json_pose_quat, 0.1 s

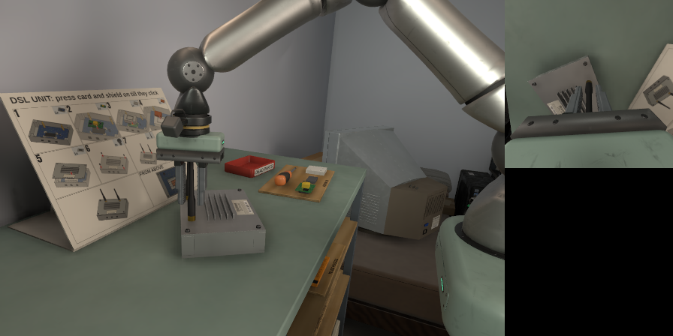R 567 164 93, 0 0 -100, 94 35 0, 25. Base. Camera 228 651 322, 39 -88 -28, -91 -42 4
{"arm": {"position": [0.567, 0.164, 0.093], "rotation": [0.000, -0.568, -0.823, -0.001], "gripper": 0.025}, "base": [0.000, 0.000, 0.000]}

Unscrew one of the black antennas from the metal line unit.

{"arm": {"rotation": [0.000, -0.759, -0.651, -0.002]}}
